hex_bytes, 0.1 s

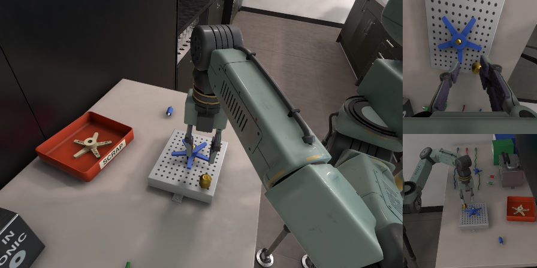R 38 397 380, 0 100 1, 99 0 -11, 40. Base. Camera 511, 6 67 74, 100 -9 0

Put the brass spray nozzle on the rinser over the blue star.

77C84C82A80C804745A9F800800800
